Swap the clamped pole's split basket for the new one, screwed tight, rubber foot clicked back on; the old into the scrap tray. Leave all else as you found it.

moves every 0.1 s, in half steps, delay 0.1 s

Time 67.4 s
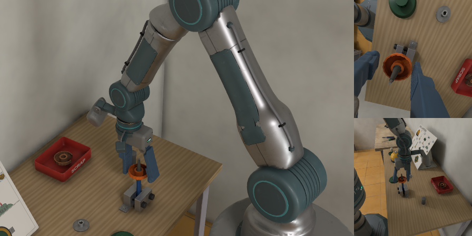C537 R485766541500600500411500546067e523622507

R502498499500500500460
R499496503501502502460
R498496501501500502490
R499498503501506502490
R503498505501526502490
R508498512501554502500
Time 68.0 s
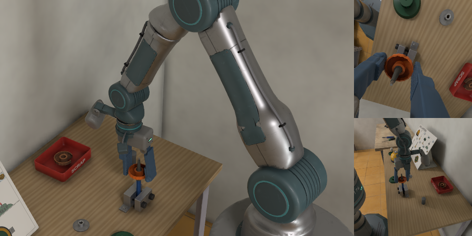C537 R485766541501600500411501545055e523622507

R515498514501584502500
R521498514501604502500
R527498512501614499500
R529498506501616498500
R530498500501616498500
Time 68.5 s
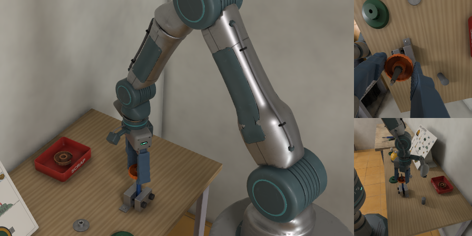C537 R489767545499600499477501597054e526621509

R529498494500612498500
R525498490500594496500
R518498489499572498500
R509498491499544498500
hold
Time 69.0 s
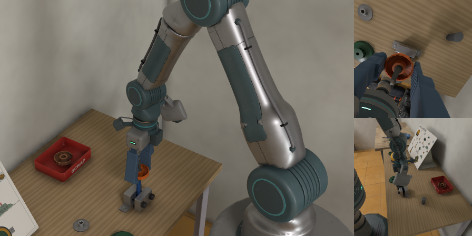C537 R495767544500600500550500587055e528620509

hold
hold
R502498496500504500515
R503496498500504500517
R504490499
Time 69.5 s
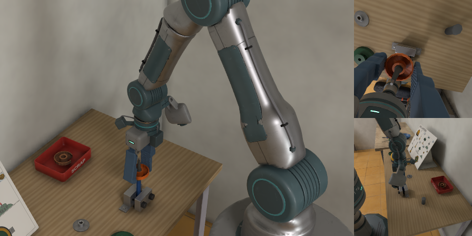C537 R496767544500600500557500582062e529620509

R504480502
R502460503
R502444503
R497434507501498502500
R491434514502494506496
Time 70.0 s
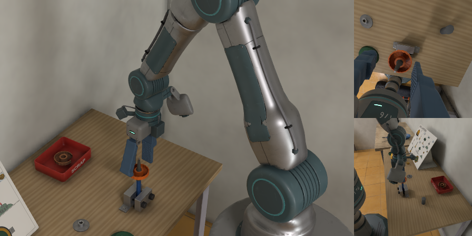C537 R496758545500600500558500581072e533616505

R480452527505490511500
R471478539507488517494
R465510552508484523500
R464530560511480529497
R475538560511482528500
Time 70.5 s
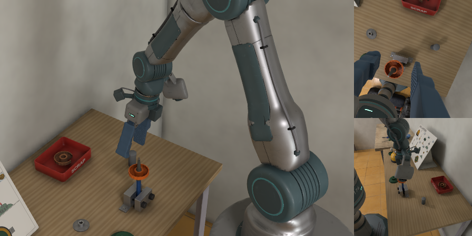C537 R489752554485599505548503588063e537614504

R486538556512484528500
R496538553510484526500
R503538551509484525500
R507538551508484525500
R515540552508482527500
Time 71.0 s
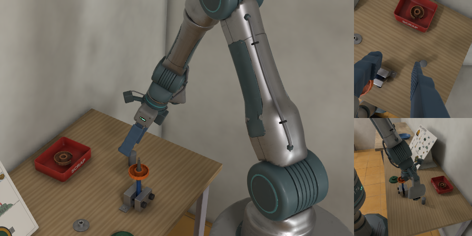C537 R486764570460591507531506595063e538624522

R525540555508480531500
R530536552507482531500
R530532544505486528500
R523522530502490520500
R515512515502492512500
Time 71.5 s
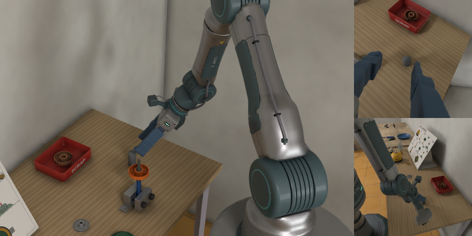C537 R493773583438579503515508599063e546637540

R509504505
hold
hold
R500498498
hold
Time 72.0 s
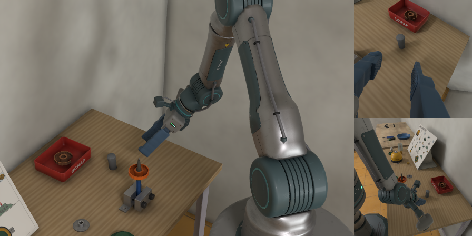C537 R494774584437577502513508599063e547638542

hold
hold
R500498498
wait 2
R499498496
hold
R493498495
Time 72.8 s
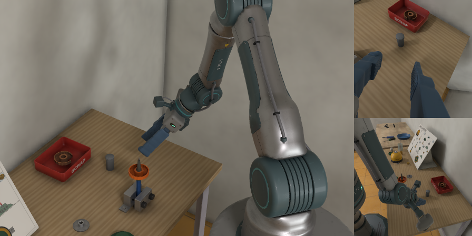C537 R494774584437578502513508599063e547638542

R483500493500498502500
R464504487500494502500
R442508480500490500500
R428512474500488500503
R425516475500490500503
